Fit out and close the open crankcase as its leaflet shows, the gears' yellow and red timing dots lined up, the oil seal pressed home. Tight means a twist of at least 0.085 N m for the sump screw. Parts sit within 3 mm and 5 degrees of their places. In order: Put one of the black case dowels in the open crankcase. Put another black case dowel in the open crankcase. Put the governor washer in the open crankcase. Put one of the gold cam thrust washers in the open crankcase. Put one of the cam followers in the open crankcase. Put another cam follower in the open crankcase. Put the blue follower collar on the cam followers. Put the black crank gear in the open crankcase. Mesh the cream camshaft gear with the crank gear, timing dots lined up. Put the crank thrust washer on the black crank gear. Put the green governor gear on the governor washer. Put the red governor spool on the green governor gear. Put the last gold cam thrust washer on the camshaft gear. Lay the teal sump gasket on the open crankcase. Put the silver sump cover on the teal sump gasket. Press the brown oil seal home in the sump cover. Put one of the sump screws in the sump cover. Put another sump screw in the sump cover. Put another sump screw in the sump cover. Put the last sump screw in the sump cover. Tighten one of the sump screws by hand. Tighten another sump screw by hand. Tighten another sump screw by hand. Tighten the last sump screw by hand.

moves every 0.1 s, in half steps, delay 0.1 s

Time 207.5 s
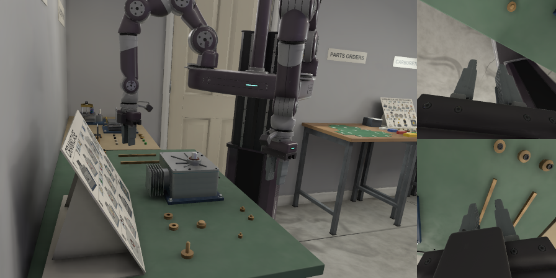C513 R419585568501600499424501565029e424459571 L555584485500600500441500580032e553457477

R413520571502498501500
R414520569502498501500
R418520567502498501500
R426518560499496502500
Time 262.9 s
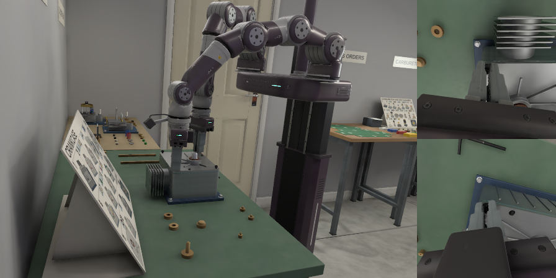C513 R494579540500600500571500429009e507456559 L479582487500600500485500599009e527477508

hold
R502498501500546500500 L502498504500546500500
R502498501500592500500 L502498504500592500500
R502498501502608501500 L503498502500608500500
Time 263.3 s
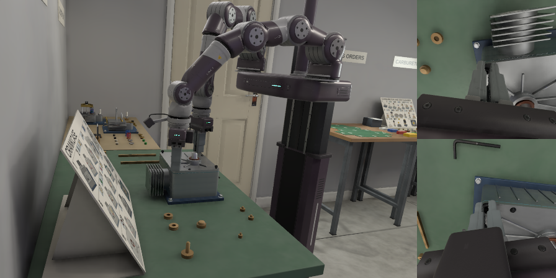C513 R494579540500600500552500415009e507456559 L479582487500600500508500600009e527477508

R502500501502610501500 L503498502500610500500
R502500501499610502500 L503498502498610499500
R502500501499610502500 L503498502498610499500
R500500503502610501500 L502498504500610500500
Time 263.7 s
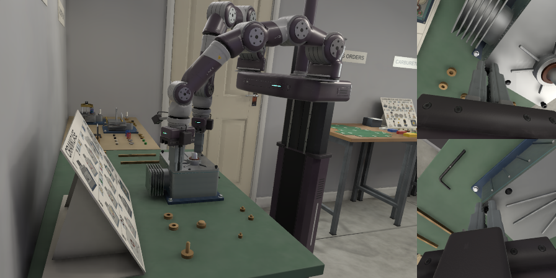C513 R494580540500600499472499404009e507456559 L479582487500600500579500561009e527478508

R502500504503610500500 L502498504500610500500
R502500504500612500500 L503498502500610500500
R502500504500610500500 L503498502500608500500
R502500504500610500500 L503498502500608500500
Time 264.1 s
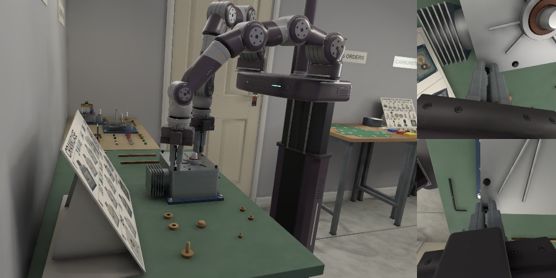C513 R494580540500600500406500465009e507457559 L479582487499600500596501474009e527477508

R502500504500610500500 L503498502498610499500
R504500505503612500500 L503498502498610499500
R504500505503612500500 L503498502500610500500
R504500505500612500500 L503498502500610500500
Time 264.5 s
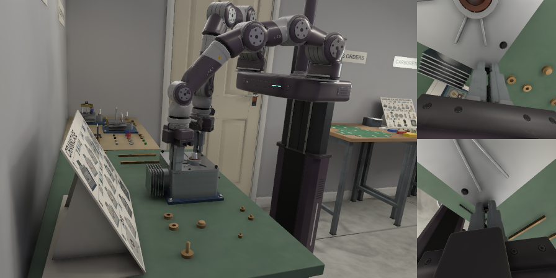C513 R494580540500600500412500547009e507457559 L479582487500600500545500411009e527477508

R505500503500610500500 L503498502498608499500
R505500503500610500500 L502498504498610499500
R505500503500610500500 L502498504500610500500
R505500503500610500500 L502498504500610500500
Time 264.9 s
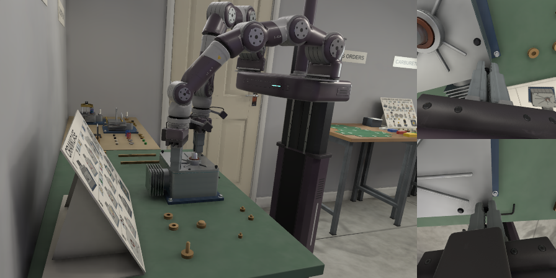C513 R494580540500600500465500594009e507457559 L479582487500600500476500403009e527478508

R505500503501610498500 L502498504500610500500
R506500502501610498500 L502498504500610500500
R506500502500612500500 L502498504500610500500
R506500502500610500500 L502498504500608500500
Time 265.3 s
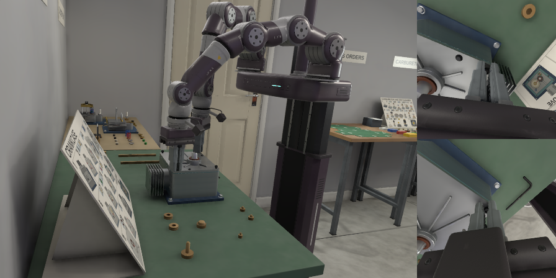C513 R494580540500600500546500589009e507457559 L479582487500600500412500453009e527478508

R504500501500610500500 L502498504500608500500
R504500501500610500500 L502498504500610500500
R504500501500610500500 L502498504500610500500
R504500501500610500500 L502498504500608500500
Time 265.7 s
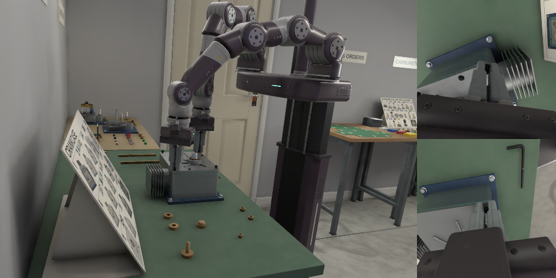C513 R494580540500600500599500516009e507457559 L479582487500600500409500542009e527478509

R504500501500604500500 L503498502500602500500
R504500501500564500500 L503498502500564500500
R504500501500522500500 L503498502500524500500
hold
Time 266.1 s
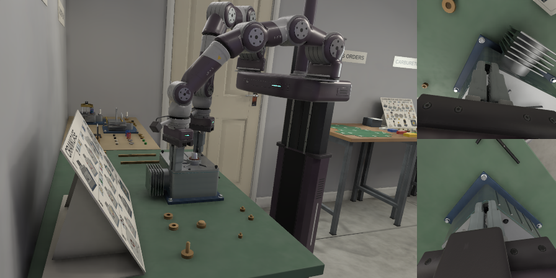C513 R494580540500600500594500467009e507457559 L479582487500600500440500580009e527478508

R503500502500500500500
hold
R503500502500500500510 L502498504500498500510
R503500500500498500509 L502498504500498500508
L502498501
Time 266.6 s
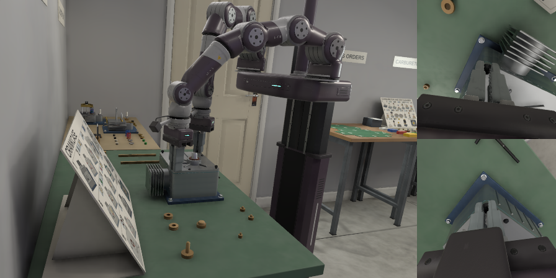C513 R494580540500600500594500466017e507457559 L479582487500600500440500580019e527478509

R502498501500500500500
R500498503500492500500 L500498500500492500500
R502498501500454500500 L502498501500454500500
R500498500500412500500 L502498501500414500500
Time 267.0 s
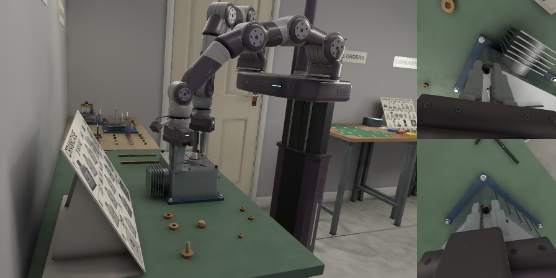C513 R494580540500600500596500473018e507457559 L479582487500600500435500576017e527478509

R502498501500392500500 L502498501500394500500
R502498501498390499500 L502498501500390500500
R502498501498390499500 L502498501500390500500
R500498503500390500500 L502498501500392500500
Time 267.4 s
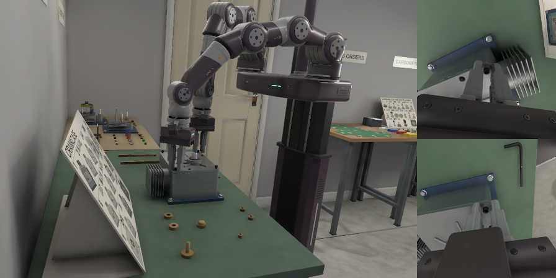C513 R495580540500600500591500541018e507457559 L479582487500600500401500517017e527478508

R502498501500390500500 L503498502500390500500
R502498501498390499500 L503498502500390500500
R502498501498390499500 L502498504500390500500
R500498503500388500500 L500498503500390500500
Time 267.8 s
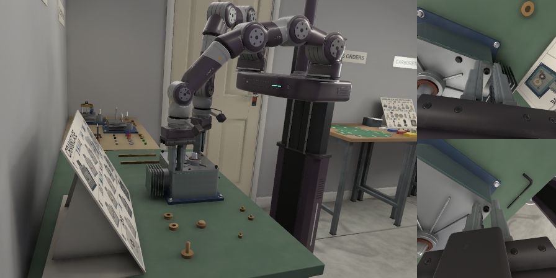C513 R494580540500600500532500595018e507457559 L479582487500600500420500440017e527478508

R500498503500388500500 L500498503500390500500
R502498501500390500500 L502498501500390500500
R502498501500390500500 L502498501500390500500
R502498501500390500500 L502498501500390500500
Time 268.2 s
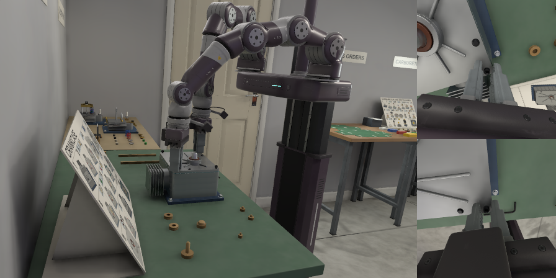C513 R494580540500600500442500581018e507457559 L479582487500600500501500400016e527478508

R502498501500390500500 L502498501500392500500
R502500501500388500500 L503496502500390500500
R502500501500390500500 L503496502500390500500
R500498503500390500500 L502498501500392500500
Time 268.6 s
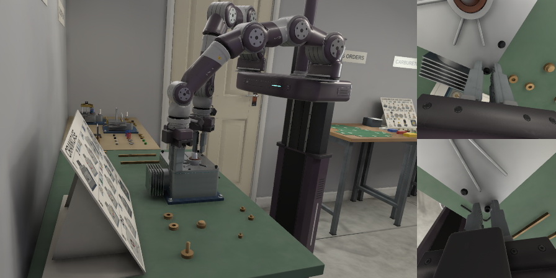C513 R494580540500600500402500522018e507457559 L479582487500600500567500426017e527478508

R500498503500388500500 L502498501500390500500
R502498501500390500500 L502498501499390502500
R502498501500390500500 L500498503499390502500
R502498501500388500500 L500498503500390500500
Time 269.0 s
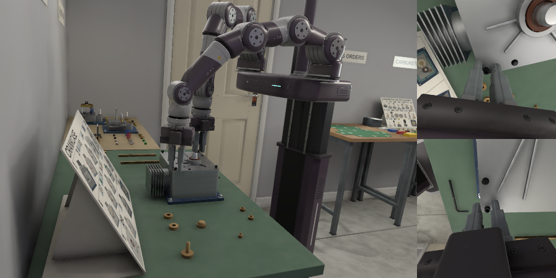C513 R494580540500600500418500443018e507457559 L479582487500600500600500499017e527478508

R502498501498390499500 L502498501502390501500
R502498501498390499500 L502498501500390500500
R500498503500388500500 L502496501500390500500
R500498503500390500500 L503496502500392500500
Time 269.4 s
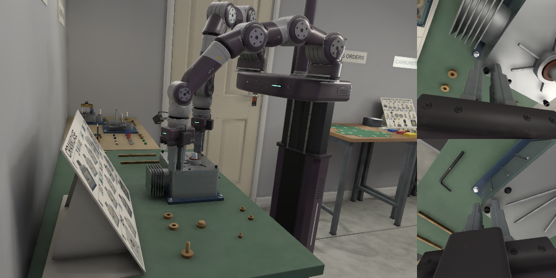C513 R494580540500600500488500401018e507457559 L479582487500600500568500573017e527478508

R502498501500390500500 L503498502500390500500
R502498501500396500500 L502498501500398500500
R502498501500436500500 L502498501499436502500
R502498501498478499500
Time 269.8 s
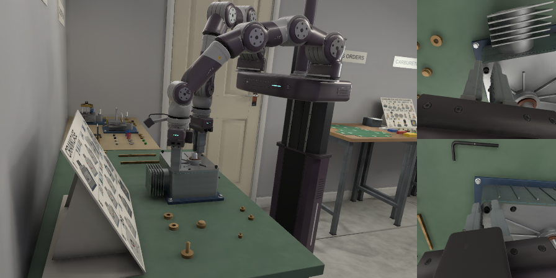C513 R494580540500600500564500423018e507457559 L479582487500600500495500600017e527478508

hold
R502498501500502500483 L500498503500500500484
hold
hold
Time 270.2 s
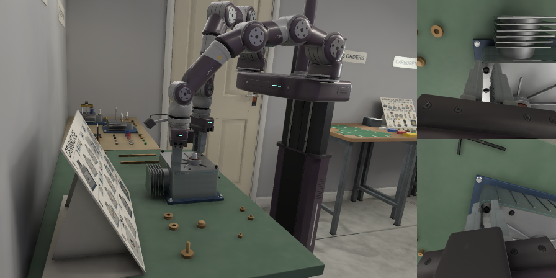C513 R494579540500600500571500429009e507456559 L479582487500600500485500599009e527478508

hold
hold
hold
R502498501500546500500 L500498503500548500500
R502498501500592500500 L500498503500594500500
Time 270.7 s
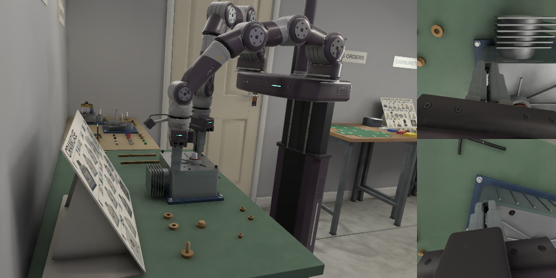C513 R494579540500600500571500429009e507456559 L479582487500600500484500599009e527478508

R502500501500610500500 L500498503500610500500
R502500501502610501500 L500498503500610500500
R502500501502610501500 L500498503500610500500
R500500503500610500500 L502498504500608500500
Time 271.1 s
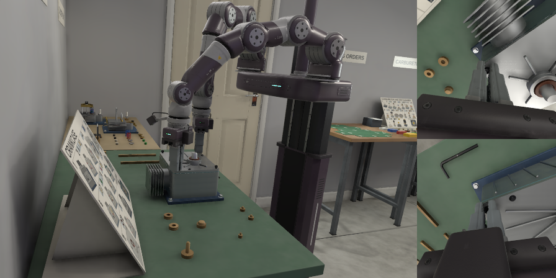C513 R494580540500600500503500400009e507457559 L479582487500600500557500582009e527478508

R500500503500610500500 L502498504500608500500
R500500503502610501500 L502498504500610500500
R502500504502612501500 L502498504500610500500
R502500504500612500500 L502498504500610500500
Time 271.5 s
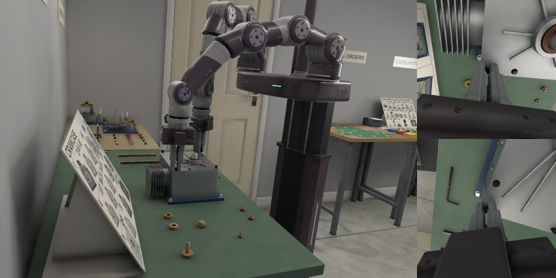C513 R494580540500600500429500430009e507457559 L479582487500600500599500515009e527478509

R502500504500610500500 L502498504500610500500
R502500504502610501500 L502498504500610500500
R504500505502612501500 L502498504500610500500
R504500505500612500500 L503498502500608500500
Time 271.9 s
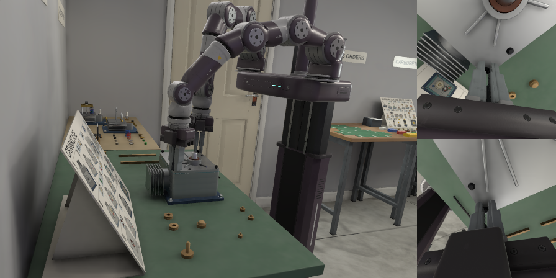C513 R494580540500600500400500506009e507457559 L479582487500600500578500437009e527478508

R504500505500610500500 L503498502500608500500
R504500505501610498500 L503498502498610499500
R505500503501610498500 L503498502500610500500
R505500503500610500500 L503498502500610500500
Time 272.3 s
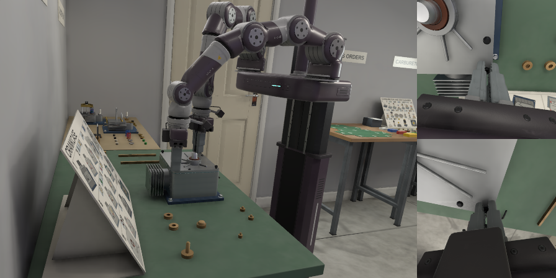C513 R494580540500600500438500578009e507457559 L479582487500600500506500400009e527478508

R505500503500610500500 L503498502499608502500
R505500503500610500500 L503498502499608502500
R506500502500610500500 L503498502500610500500
R506500502500610500500 L503498502498610499500
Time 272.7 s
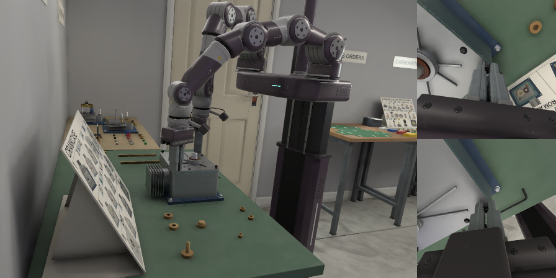C513 R494580540500600500516500599009e507457559 L479582487500600500431500428009e527478508

R506500502500610500500 L503498502500608500500
R506500502500612500500 L503498502500610500500
R504500501500612500500 L502498501500610500500
R504500501500610500500 L502498501500610500500
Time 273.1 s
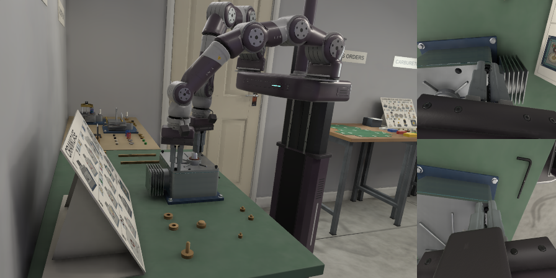C513 R494580540500600500584500554009e507457559 L479582487500600500400500502009e527478508

R504500501500610500500 L502498501500610500500
R504500501500604500500 L502498501499602502500
R503500500500564500500 L502498501499564502500
R503500500500522500500
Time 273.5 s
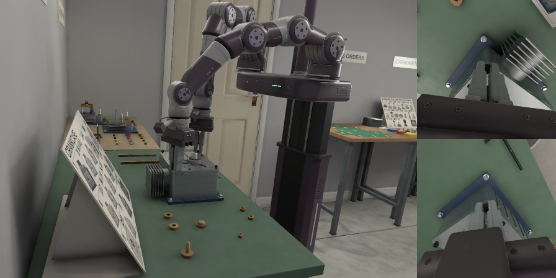C513 R494580540500600500597500477009e507457559 L479582487500600500432500573009e527478508

R503500500500504500500 L502498501500504500500
L502498501500500500500
hold
R503500500500498500510 L502498501500500500510
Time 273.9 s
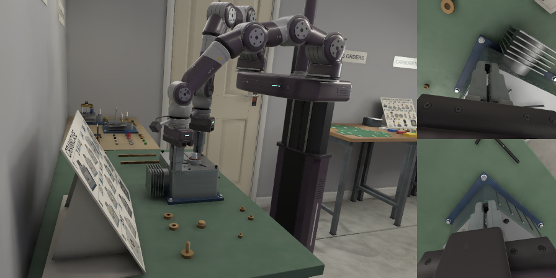C513 R494580540500600500594500466009e507457559 L479582487500600500440500580009e527478508

R503500500500498500508 L502498501500500500508
hold
hold
R502498501500492500500 L502498504500492500500
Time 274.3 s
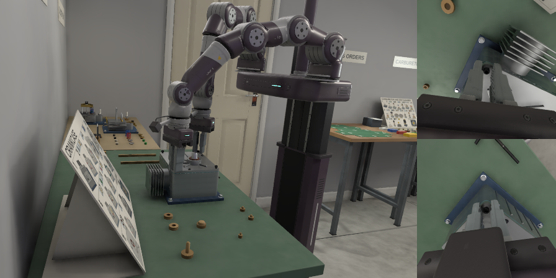C513 R494580540500600500594500467017e507457559 L479582487500600500440500580017e527478508

R502498501500454500500 L502498504500454500500
R500498503498412499500 L502498501500412500500
R500498503498394499500 L502498501500394500500
R502498501500390500500 L502498501500390500500
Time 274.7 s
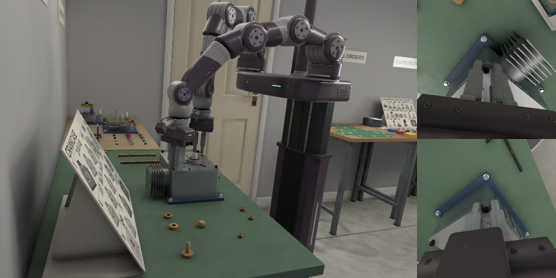C513 R494580540500600500600500500017e507457559 L479582487500600500417500555017e527478508

R502498501500390500500 L503498502500392500500
R502498501498388499500 L503498502500390500500
R502498501498388499500 L502498501500390500500
R502498501500390500500 L502498501500392500500
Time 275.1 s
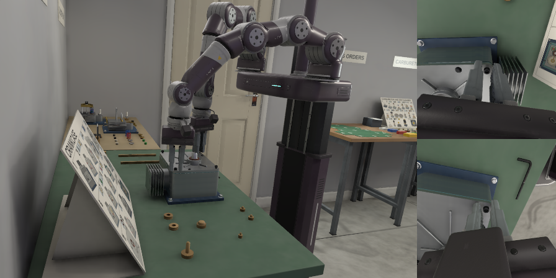C513 R494580540500600500559500581017e507457559 L479582487500600500406500466017e527478508

R500498503500390500500 L502498501500390500500
R500498503500390500500 L500498503500390500500
R502498501500390500500 L500498503500390500500
R502498501500390500500 L503498502500390500500
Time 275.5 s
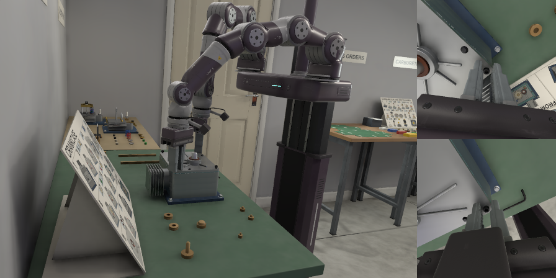C513 R494580540500600500480500598017e507457559 L479582487500600500461500408017e527478509

R502498501500390500500 L503498502500390500500
R502498501501390498500 L502498501500392500500
R502500501501390498500 L502498501500392500500
R500500503498390499500 L502498501500390500500
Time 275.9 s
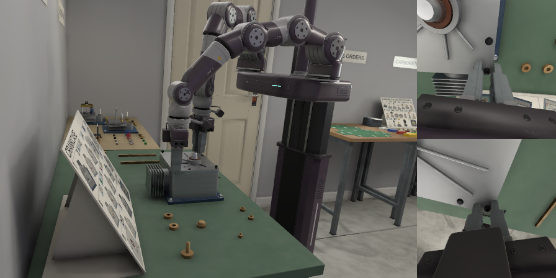C513 R494580540500600500420500560017e507457559 L479582487500600500531500405017e527478509

R500498503498388499500 L502498501500390500500
R502496501500388500500 L502498501500390500500
R502498501500390500500 L502496501499390502500
R502498501500390500500 L502496501499390502500
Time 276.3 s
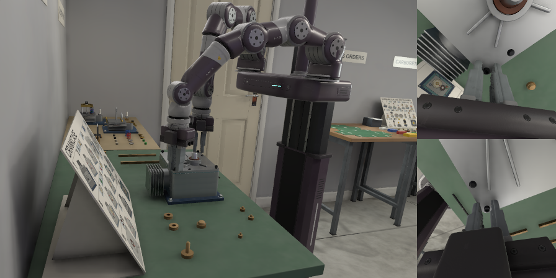C513 R494580540500600500405500470017e507457559 L479582487500600500595500469017e527478509

R502498501498390499500 L502498504502392501500
R502498501498388499500 L502498504502390501500
R500498503500388500500 L502498501500390500500
R502498501500390500500 L502498501500390500500
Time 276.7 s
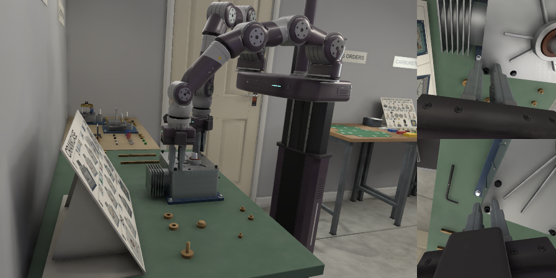C513 R494580540500600500449500414017e507457559 L479582488500600500592500539017e527478508

R503498502498390499500 L502498501500390500500
R503498502498390499500 L502498501500390500500
R500498503500390500500 L502498501500392500500
R502500501500398500500 L502498501500398500500
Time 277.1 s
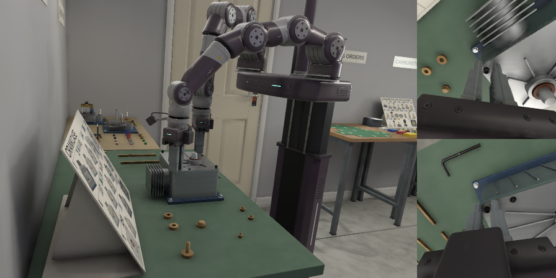C513 R495579540500600500529500404017e507457560 L479582487500600500533500594017e527478508

R502500501498436499500 L502496501500436500500
hold
hold
R502498501499500502484 L502498504500500500484
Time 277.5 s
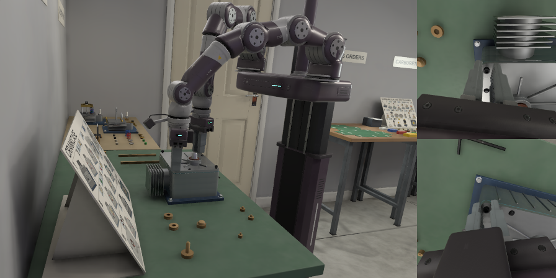C513 R494580540501600500571500429017e507457560 L479581487500600500485500599017e527478508

hold
R502498501
hold
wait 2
R502498501500546500500 L503498502499546502500
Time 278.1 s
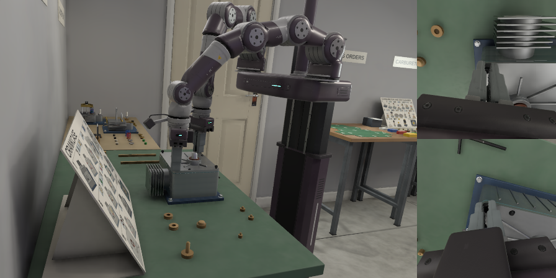C513 R494580540500600500571500430009e507457560 L479581487500600500485500599009e527478508

R502498501500594500500 L503498502499592502500
R502498501500610500500 L503498502500610500500
R502498501502610501500 L502498504498610499500
R502498501502610501500 L502498504498608499500
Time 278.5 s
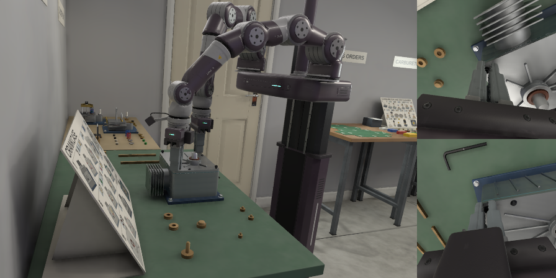C513 R494580540500600500523500403009e507457560 L479581487499600500539500592009e527477508

R502498501500610500500 L502498504500610500500
R503498502500610500500 L502498504500610500500
R502498504500610500500 L503498502500610500500
R502498504500610500500 L503500502500610500500
